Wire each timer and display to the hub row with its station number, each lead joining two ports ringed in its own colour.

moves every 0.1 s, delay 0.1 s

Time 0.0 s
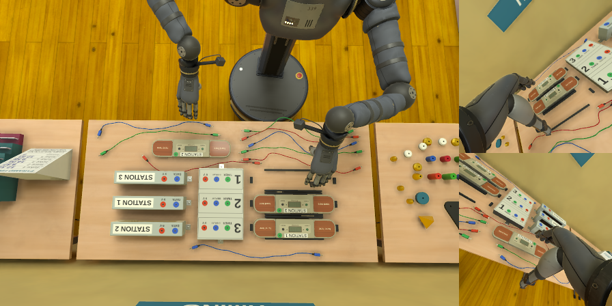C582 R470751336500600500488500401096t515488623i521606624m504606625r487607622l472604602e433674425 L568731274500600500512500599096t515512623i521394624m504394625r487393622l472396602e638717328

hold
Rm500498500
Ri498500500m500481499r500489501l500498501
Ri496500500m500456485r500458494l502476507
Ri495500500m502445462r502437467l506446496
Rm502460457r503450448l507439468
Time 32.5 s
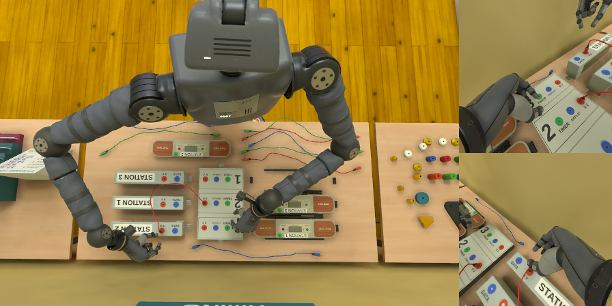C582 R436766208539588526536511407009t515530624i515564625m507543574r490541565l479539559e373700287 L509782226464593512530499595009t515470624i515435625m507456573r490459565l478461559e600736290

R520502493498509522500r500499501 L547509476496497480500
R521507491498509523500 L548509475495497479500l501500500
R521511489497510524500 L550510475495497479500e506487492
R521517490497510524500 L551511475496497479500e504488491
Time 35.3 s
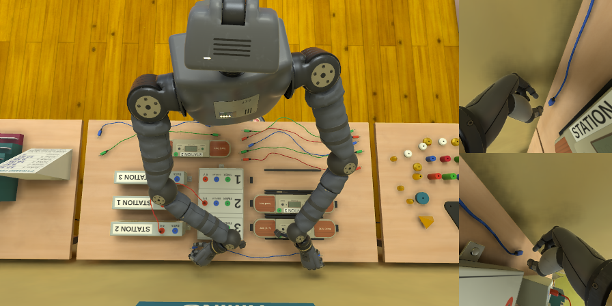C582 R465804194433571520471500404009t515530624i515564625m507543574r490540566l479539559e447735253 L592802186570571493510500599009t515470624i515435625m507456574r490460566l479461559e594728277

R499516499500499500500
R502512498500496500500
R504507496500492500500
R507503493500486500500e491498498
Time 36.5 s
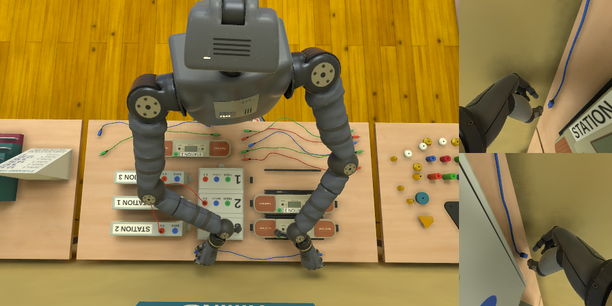C582 R469806189430571491513501401009t515529624i515564625m507543574r490540566l479539559e436734253 L592802186570571493510500599009t515470624i515435625m507456574r490460566l479461559e594727276

hold
R500500500
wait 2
R500502500500497499500 L503504500500499500500
R500504501500493497500 L505509500500498500500
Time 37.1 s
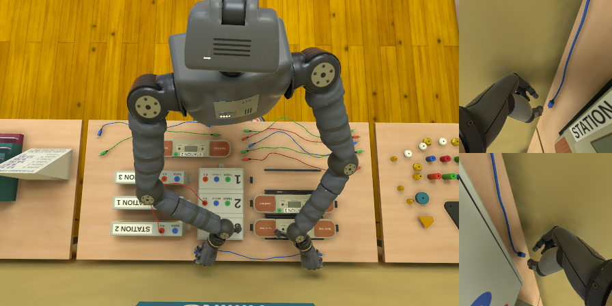C582 R469805189430571492513501401009t515529624i515564625m507543574r490540566l479539559e436734253 L592802186570571493510500599009t515470624i515435625m507456574r490460566l479461559e594727276

R500508503501490495500 L507514500501498500500
R499510502501490495500 L507516501501498500500
R499510501500493496500 L505515501500498500500
R500510501 L502512500
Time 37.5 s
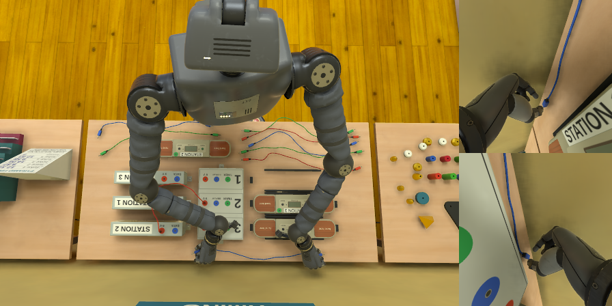C582 R469808189436575484525500403009t515529624i515564625m507543574r490540566l479539559e430734254 L595808187570571496507499600009t515470624i515435625m507456574r490460566l479461559e590729276

R500508501500499500500 L502508500
R501506500500499500500 L500505500
L500502500
hold
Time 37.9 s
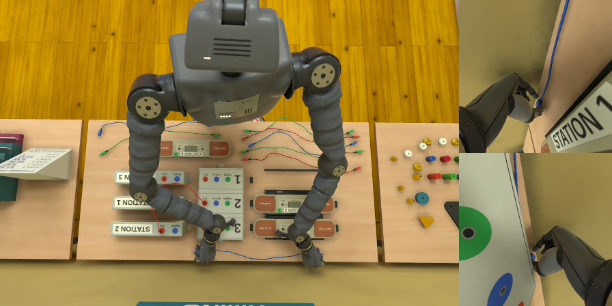C582 R469812189438576481528500404010t514529624i515564625m507543574r490540566l479539559e430735255 L596812187570571496506500600009t515470624i515436625m507456574r490460566l479461559e586731275

Rt501506499i501495499m499500499r500500499l500500499
Rt502512497i502489497m500500497r500500497l500500497 L500501500i500501500
Rt502517495i503484495 Lt500497500i500504500
Rt503522491i504478491m500500497r500500497l501500497 Lt501496500i501505500
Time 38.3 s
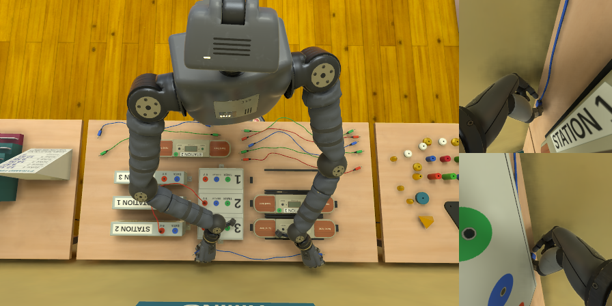C582 R469812189438576481529500404003t515534623i516561624m506543572r490540565l479539558e430735255 L596812187570571496506500600009t515470624i515436625m507456574r490460566l479461559e586731275

Rt502522491i504477490m500500497r500500497l501501498 Li501506500
Ri504476489m500500497r500500497l501501498 Lt500497500i501507499
Rm500500497r500500497l500500498 Lt500497500i501507499
Rt503522491i504475489m500500497r500500497l500500498 Lt500497500i501507499
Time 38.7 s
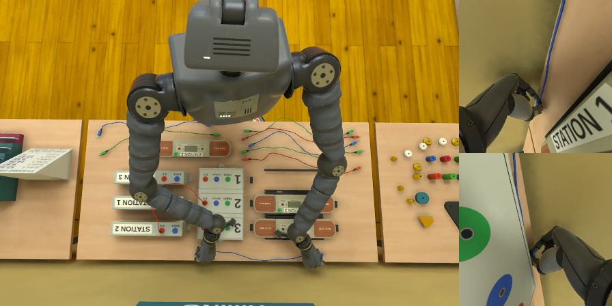C582 R469812189438576481529499404000t515538622i517559624m507543568r490540561l479540555e430735255 L596812186570571496506500600003t515466624i515439626m507456574r490460566l479461559e586731275

Rm500500497l500500498 Lt500501500i500503499
R499501501 Lt501490496i502513495m500500499r500500499l500500499
Rm500501498r500501498l500501498 Lt502478491i504522490m500500497r500500497l500500497
Lt503471487i505527486
